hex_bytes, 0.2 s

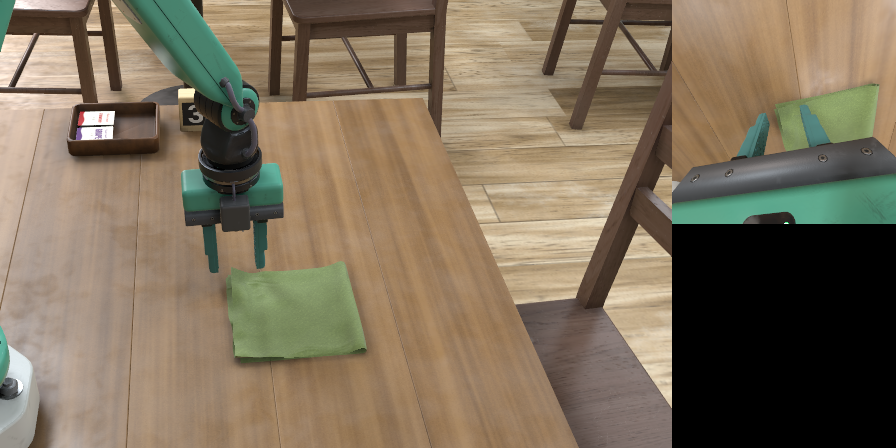R -86 686 824, 3 100 2, 99 -3 17, 44. Camera 721, 3 61 79, 100 -5 0

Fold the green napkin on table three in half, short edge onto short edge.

71E8BB69B8277F07FF5DB
